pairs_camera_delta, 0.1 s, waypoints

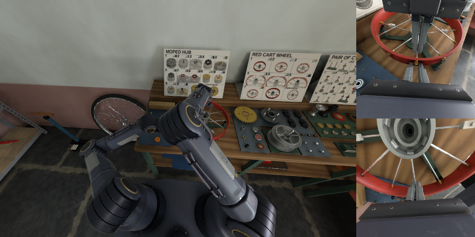R 59 29 736, -26 68 68, 42 72 -56, 2. L 13 58 739, 68 16 72, 43 71 -56, 13. Base. Head 5 52. Camera 679, 0 -61 -79

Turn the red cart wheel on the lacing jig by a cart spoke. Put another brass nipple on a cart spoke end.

R: position x=-2 y=+1 z=-1 rotation rx=-0.3 ry=-0.6 rz=-0.3 grip=-2 | L: position x=+1 y=-7 z=-17 rotation rx=-0.8 ry=+0.4 rz=-0.3 | base forward=+0 left=+0 turn_left=+0.0 | head pan=-0.5 tilt=-0.1
